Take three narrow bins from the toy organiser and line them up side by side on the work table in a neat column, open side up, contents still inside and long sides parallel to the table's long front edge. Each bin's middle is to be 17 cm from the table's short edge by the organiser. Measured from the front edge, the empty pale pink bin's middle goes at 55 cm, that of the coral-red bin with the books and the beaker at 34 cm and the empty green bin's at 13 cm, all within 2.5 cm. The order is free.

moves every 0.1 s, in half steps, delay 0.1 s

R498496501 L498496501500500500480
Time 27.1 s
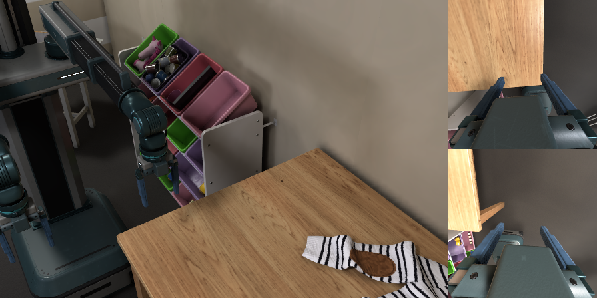C538 R377720438500600500414500449080e365657460 L451720483500600500415500448080e437657504

R497496505 L502496506499498498500
R493496513 L506496513496496495500
R486496527 L510494528491494492500
R476496540 L517494543487490487500
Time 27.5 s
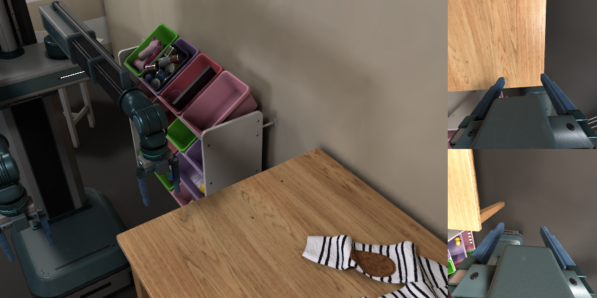C538 R376720440500600500414500449080e363657463 L453720486503600497416501445068e436657509

R466496556 L524490558483486483500
R458496570 L530486569481482479500
R458496570 L533482576477482478500
R464496560 L536478579477480478500
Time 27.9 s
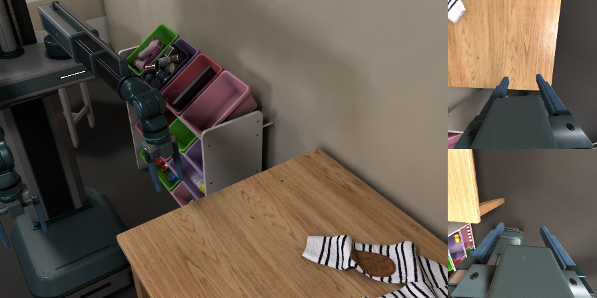C538 R368720453500600499414500449080e355657476 L459718499518597485424504436060e432657529

R473496543 L537476581475480479500
R481496528 L537472581475480479500
R491496515 L535468582475480479500
L535466585475478482500
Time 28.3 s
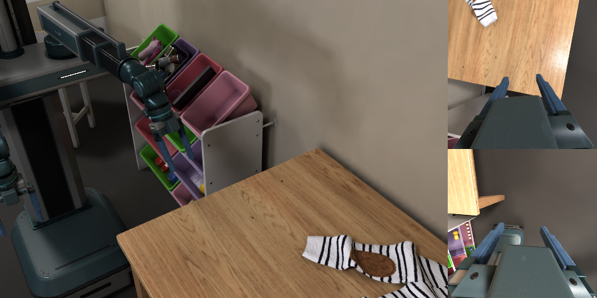C538 R364720460500600499414500449080e351657482 L467713516536589472435502424060e427657553

L536464586475478482500
L538462588475478482500
L537460594476476483500
L538462598476474486500
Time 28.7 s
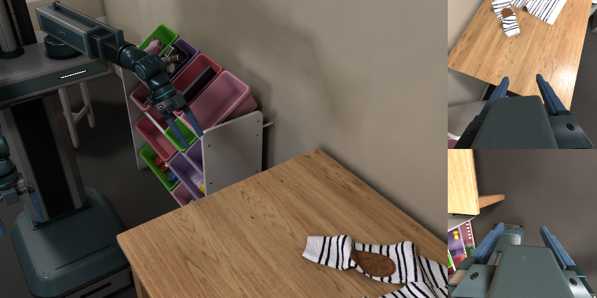C538 R364720460500600500414500449080e351657482 L475706535552578464448495415060e423657575

L539464599479474486500
L539466599480474488500
L539472602484472490500
L537478606487472493500
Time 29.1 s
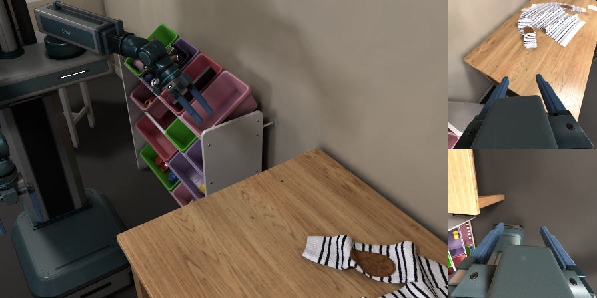C538 R364719460500600500414500449080e351657482 L483699556565568465465485408060e422657593

L538484608492472493500
L537488609496472495500
L537494609500472497500
L535498610504472499500
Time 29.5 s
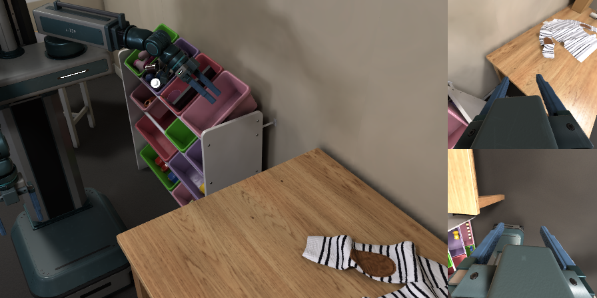C538 R364719460500600500414500449080e351657482 L491697579572564476483482403060e423657606

L535500613510472500500
L533500614513472500500
L532500613516470500500
L531500614516470500500
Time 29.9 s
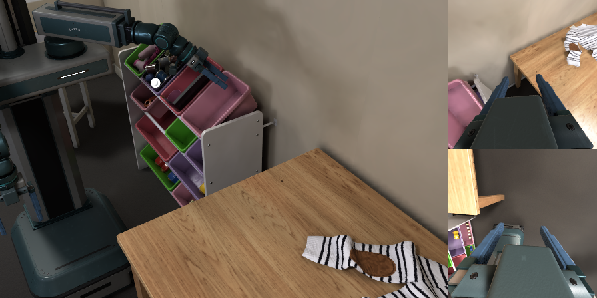C538 R364719460500600500414500449080e351657482 L498698603575566496504490401060e427657614

L531498614516470500500
L529498615514470501500
L528498614513468503500
L525496614513468503500
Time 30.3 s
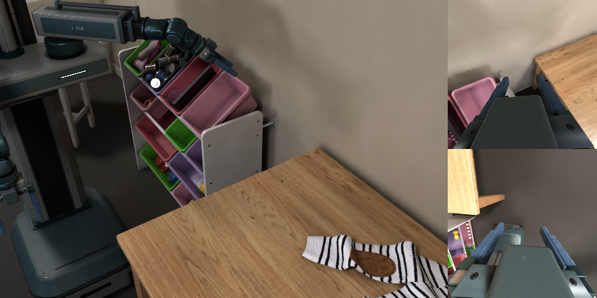C538 R364719460500600500414500449080e351657482 L505698627573566519525500403060e435657621

L525496614510468502500
R497498503 L524496612508468501500
L520494605507468502500
L516494590507472502500
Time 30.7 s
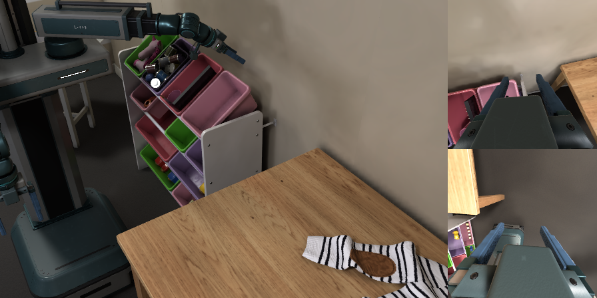C538 R364720460500600500414500449080e351657482 L510698651565565539547507412060e444657629

L511494568504480502500
L506496546501486502500
L502496524500492500500
hold
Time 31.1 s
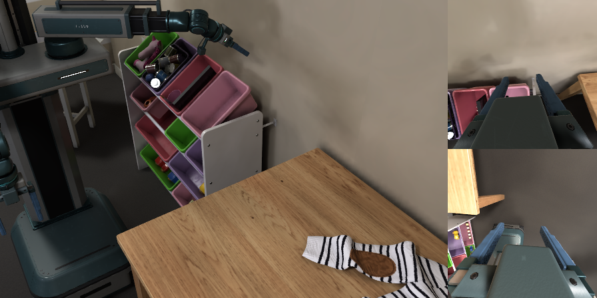C538 R364720460500600500414500449080e351657482 L512698661559565547556509418060e450657633

hold
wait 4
L497496503
hold
hold
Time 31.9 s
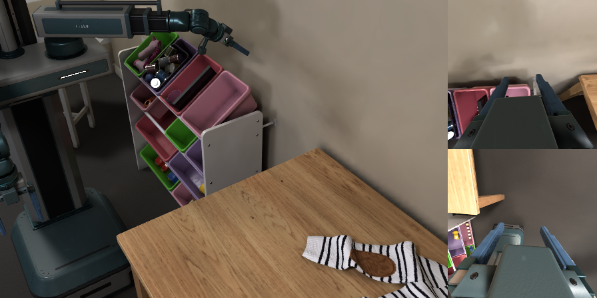C538 R364720460500600500414500449080e351657482 L512698662559565548556509418060e450657633

L497496500
R498498501 L497498500
R498506501e500508500 L498506501e502508499
R498516501e500520500 L498516501e502520499
R498528501e500530500 L498528501e502530499
R497538500e500538500 L498536501e502538499
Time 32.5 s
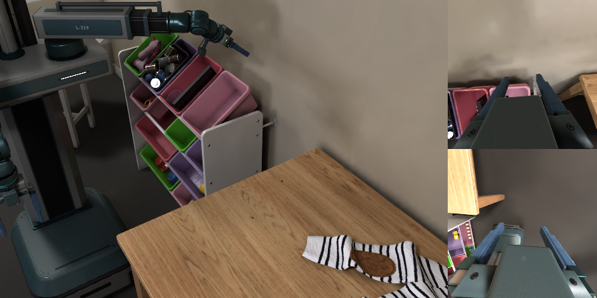C538 R364722460500600500414500449080e351660482 L512700662559565547556509418060e450660633

R497546500e500544500 L498544501e503544500
R498552501e500546500 L498552501e504546502
R498558501e500546500 L497556500e505546503
R498554501e500544500 L497550500e503544500
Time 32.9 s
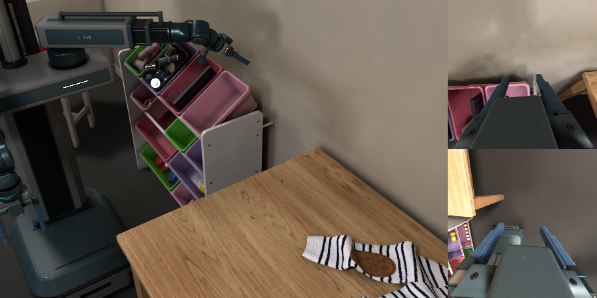C538 R364732460500600500414500449080e351670482 L512711662559566547556509418060e450670634

R498556501e500544500 L497548500e502544499
R498554501e500544500 L498548501e502544499
R498558501e500544500 L498550501e503544500
R498556501e500544500 L497550503e501544502
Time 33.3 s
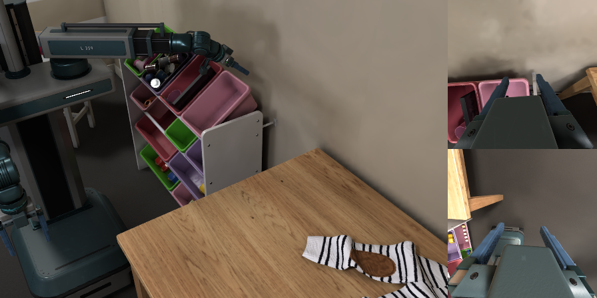C538 R364742460500600500414500449080e351680482 L512721662558566547556508418060e450680634

R497556500e500544500 L497548503e500544500
R497556500e500544500 L498548501e502544499
R498556501e500544500 L497548500e502544499
R498556501e500544500 L497548500e502544499
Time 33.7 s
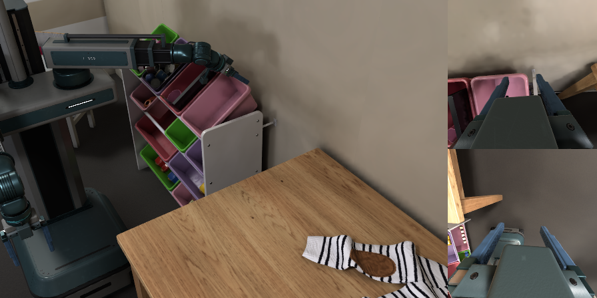C538 R364752460500600500414499449080e351690482 L512731662558567547556508418060e450690634

R498558501e500544500 L498550501e502544499
R498556501e500544500 L498548501e502544499
R498556501e500544500 L498548501e502544499
R498554501e500544500 L498546501e502544499
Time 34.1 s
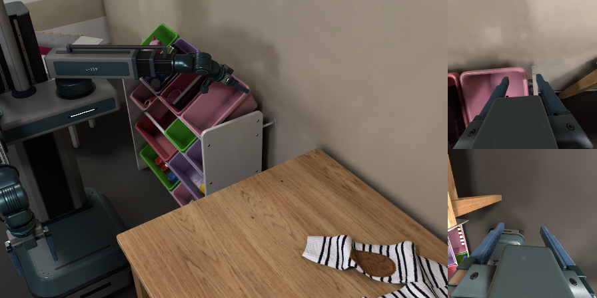C538 R364762460500600500414500449080e351700482 L512741662558567547556508418060e450700634

R498556501e500544500 L498548501e502544499
R498556501e500544500 L498550501e502544499
R499554498e500544500 L497548500e502544499
R499552498e500544500 L498544501e499544498
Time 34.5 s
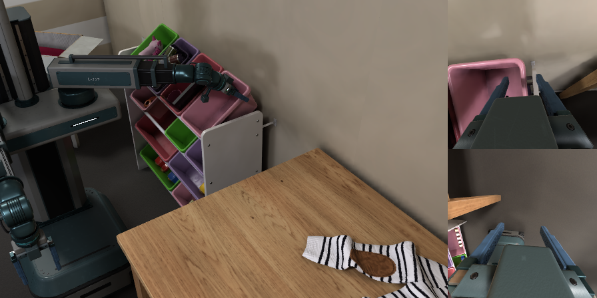C538 R364772460500600500414500449080e351710482 L512751662558567547556508418060e450710634

R498544501e500544500 L498536501e497544497
R498532501e498536501 L498526501e497536497
R498518501e500520500 L497514500e499520498
hold
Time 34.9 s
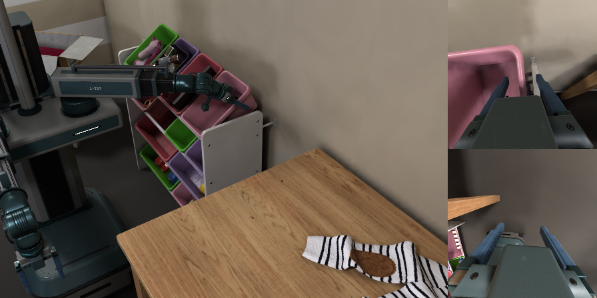C538 R364780460500600500414500449080e351718482 L512758662559565547556509418060e449718633

L498498501
hold
hold
hold
L506498511500500500460
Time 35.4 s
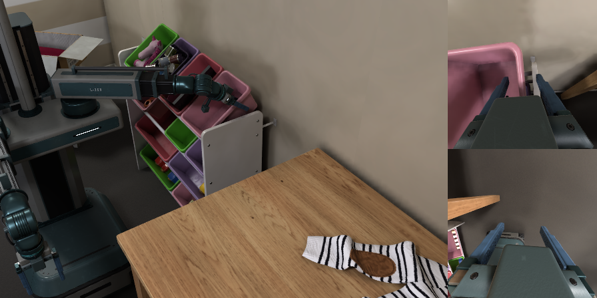C538 R364780460500600500414500449080e351718482 L512759662559565547556509418060e450718633

L512498518500500500460
L511496514500500500460
hold
L498496501500500500460
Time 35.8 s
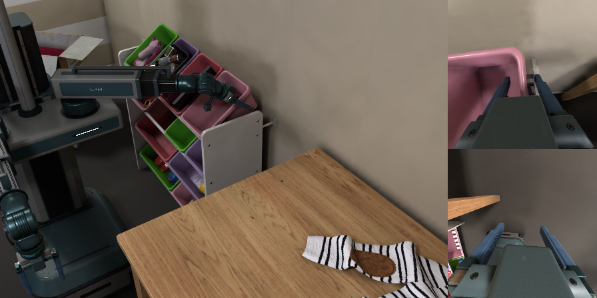C538 R364780460500600500414500449080e351718482 L514759664559565548556509418039e452718635

L498498501500500500461
hold
hold
hold
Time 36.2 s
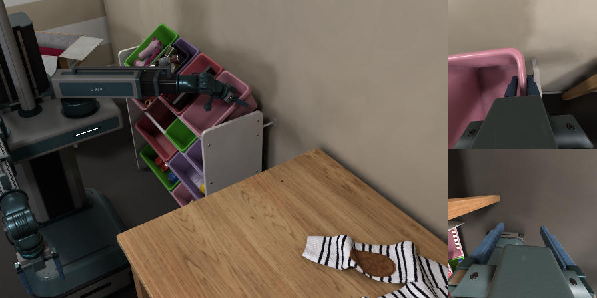C538 R364780460500600500414500449080e351718482 L514759664559565547556509418013e452718635

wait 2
R498496501 L497494500
R498486501e500490500 L497486500e499490498
R498474501e500476500 L498472501e500476500
R498460501e500464500 L497460503e500464500
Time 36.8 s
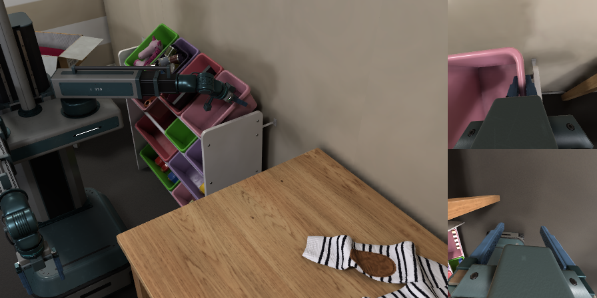C538 R364779460500600500414500449080e351715482 L514757664559565547556508418013e452715635

R498450501e500458500 L497450503e499458498
R497442500e500454500 L497440500e496454495
R497440500e500454500 L497438500e496454495
R497438500e500456500 L498440501e497456497
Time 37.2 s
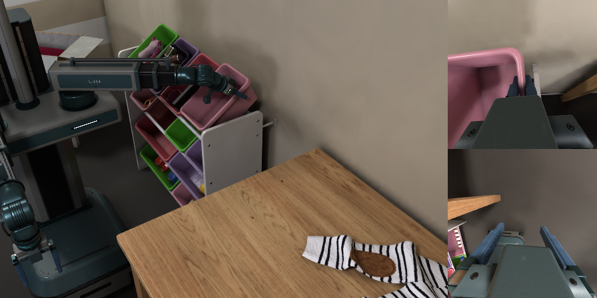C538 R364770460500600500414499449080e351706482 L514747664560564548556509418013e451706635

R498440501e500456500 L498446501e502456499
R498438501e500456500 L498446501e500456497
R498440501e500456500 L497446500e499456498
R498438501e500456500 L497444500e499456498
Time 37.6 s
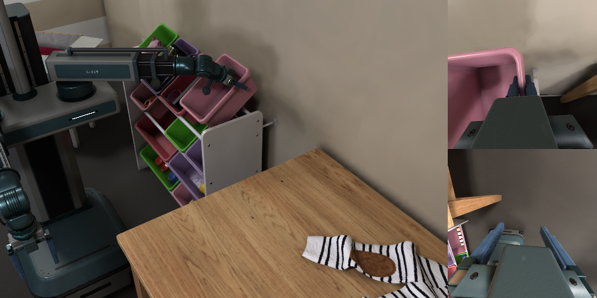C538 R364760460500600500414500449080e351696482 L514737664560564548557509418013e451696635

R498438501e500456500 L498444501e499456498
R500438500e500456500 L498444501e500456500
R500440500e500456500 L497448503e500456500
R498440501e500456500 L496446501e499456498
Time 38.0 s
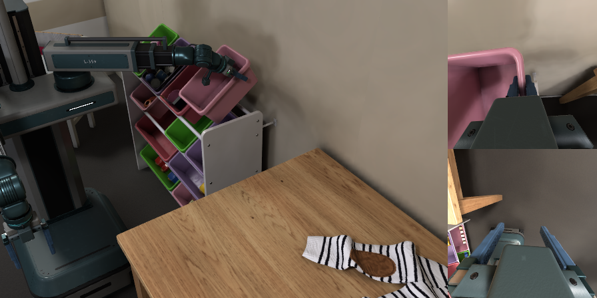C538 R364750460500600500414500449080e351686482 L514727664560563548557509418013e451686635

R496440501e498456501 L498446501e500456497
R497446500e500456500 L498452501e503456500
R497456500e500458500 L498462501e506458501
R498472501e500474500 L496476501e503474500
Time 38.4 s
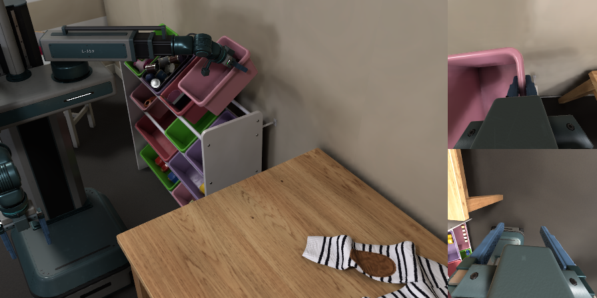C538 R364740460500600500414499449080e351676482 L514718664560564548556508418013e451676635

hold
hold
L498498501
L498496501
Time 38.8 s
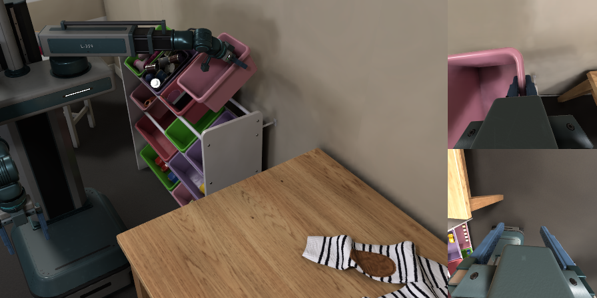C538 R364738460500600500414500449080e351675482 L514716664559565547556508418013e451675635

hold
L500498497501500502500
L503500487500502503500
L509504470499506506500
L517512448498512510500
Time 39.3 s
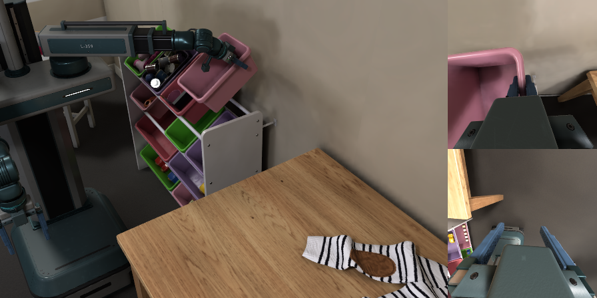C538 R364738460500600500414500449080e351675482 L515716662559566547556509417013e453675633

L525518426496518514500
L530522406495524517500
L530524394495528519500
L527524391495532519500
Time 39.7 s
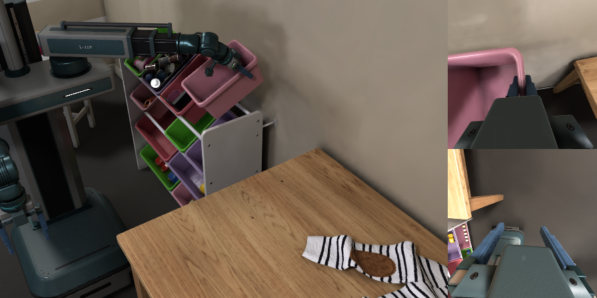C538 R364738460500600500414499449080e351675482 L521721645558573536542512410013e460675624

L524522390495534519500
L521520393497534518500
L518518395497534518500
L515516398498536517500
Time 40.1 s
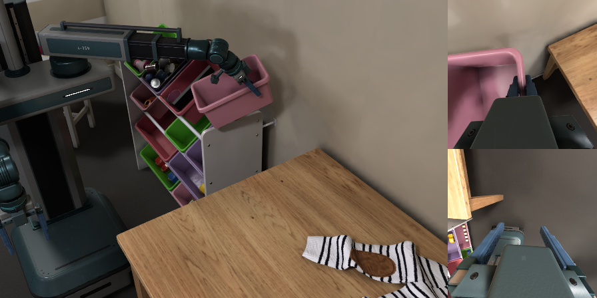C538 R364738460500600500414499449080e351675482 L526726622555581520517513402013e468675613

L512514400500536516500
L509512403503536516500
L507512404503536516500
L506510405501536514500
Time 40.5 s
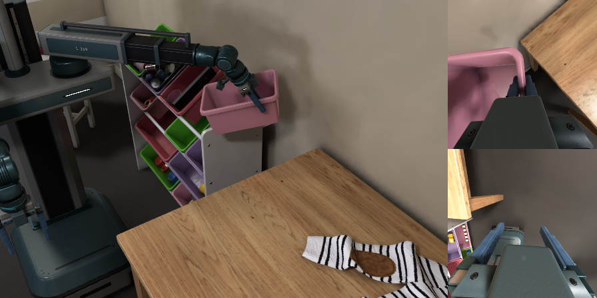C538 R364738460500600500414499449080e351675482 L529730600549587507489514402013e476675601

L505508408503536513500
L505506408503536510500
L507504407503536510500
L506504405505538509500
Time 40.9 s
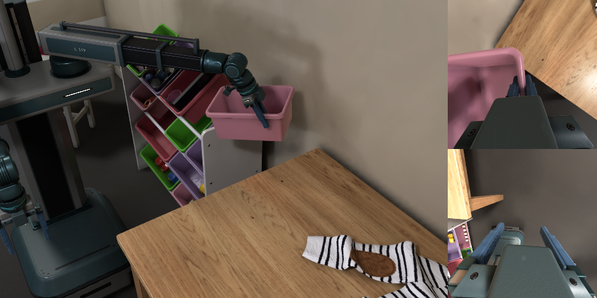C538 R364738460500600500414500449080e351675482 L531732580541591496463513408013e483675589

L506504405505538509500
L504502407505536509500
L507500407505534506500
L507500404505532506500
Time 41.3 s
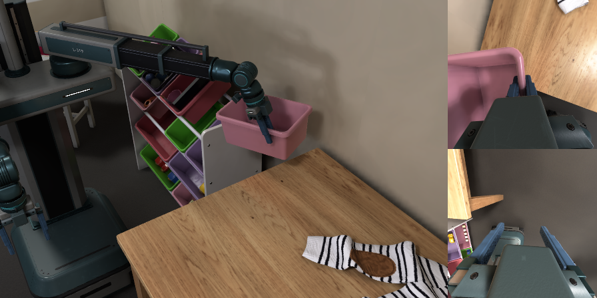C538 R364738460500600500414499449080e351675482 L533734560533594489438513422013e490675575

L509500400504530505500
L512498397504528505500
L511498396503526503500
L514496393503522503500
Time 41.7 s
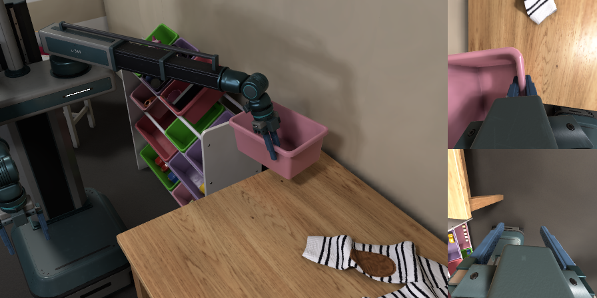C538 R364738460500600500414500449080e351675482 L536735538527595485422512438013e498675557

L514496396503518503500
L511496406501512502500
L509496426501506502500
L505494449
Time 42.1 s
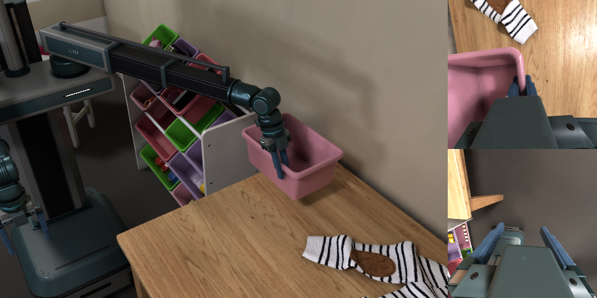C538 R364738460500600500414500449080e351675482 L539735517523596482415511448013e504675539

L503494475
L500494490
hold
hold
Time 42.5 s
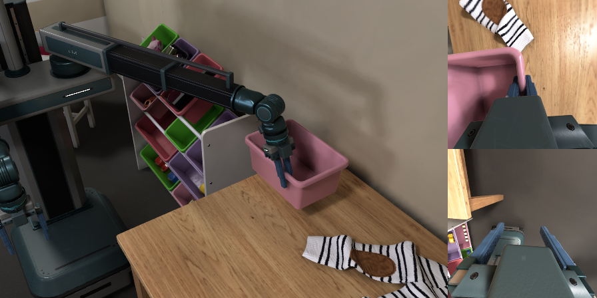C538 R364738460500600500414500449080e351675482 L540735511522596482415510448013e505675536

hold
hold
hold
L498494504
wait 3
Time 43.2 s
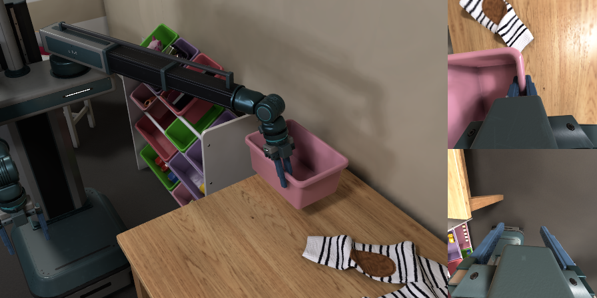C538 R364738460500600500414500449080e351675482 L540735511522596482415510448013e504675536

R498500501 L498496501
R498510501e502512499 L498508501e500512497
R498526501e502530499 L498524501502500499500e499530498
R498544501e502542499 L498540501e502542496
R498552501e502544499 L498550501e505544493
R498554501e502546499 L498552501e506546495
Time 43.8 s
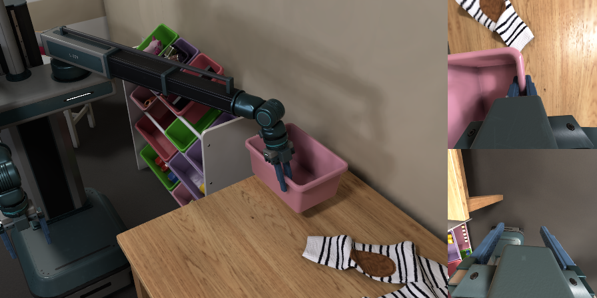C538 R364744460500600500414500449080e351683482 L540742511522596483415510448013e505683536

R498554501e502546499 L498552501e505546496
R497554500e500544497 L497550503e502544499
R497554500e500544497 L498550501e502544499
R498546501e502544499 L498542501e497544500
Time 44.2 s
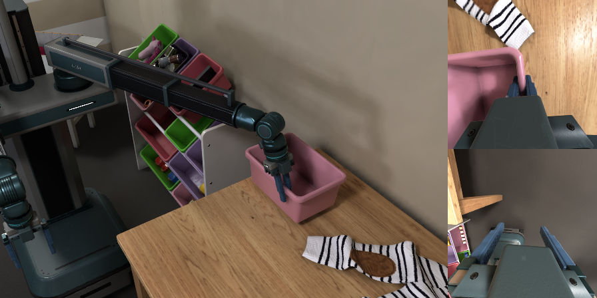C538 R364754460500600500414500449080e351693482 L540752512522596483415510448013e505693536

R498532501e500536500 L498528501e496536501
hold
hold
hold
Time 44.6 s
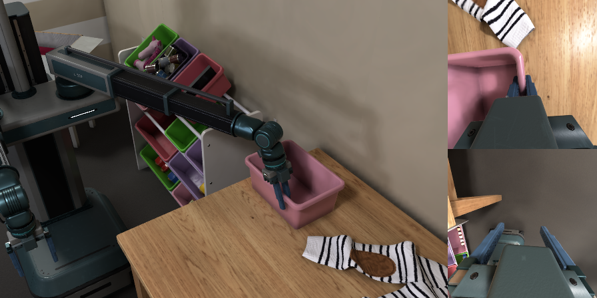C538 R364760460500600500414500449080e351697482 L540758512523596483415511448013e504697536

hold
L498496501500500500535
hold
hold
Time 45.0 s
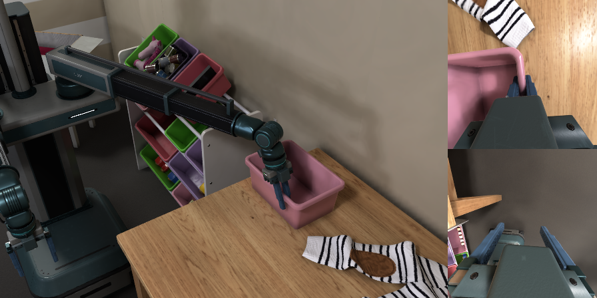C538 R364760460500600500414500449080e351697482 L540758512522596482415510448013e505697536

hold
hold
hold
hold
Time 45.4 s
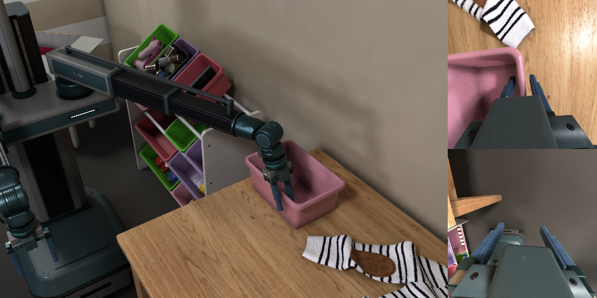C538 R364760460500600500414500449080e351697482 L540758512522596483415510448045e504697536

hold
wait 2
R498494501 L500494500
R498484501e500488500 L500484500e502488499
R498468501e500472500 L498468501e502472499
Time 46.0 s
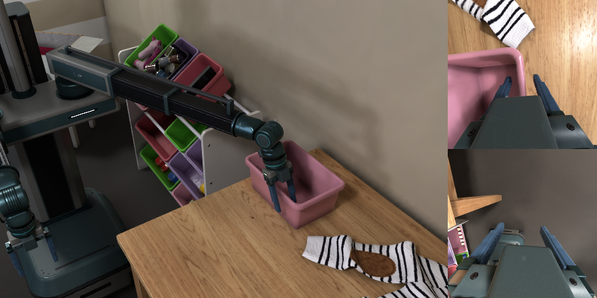C538 R364759460500600500414500449080e351696482 L540757511522596483415511448048e505696536

R498452501e502460499 L497450503e498460501
R498440501e502454499 L498438501e494454502
R498438501e502454499 L498438501e494454502
R498438501e502454499 L498438501e496454501
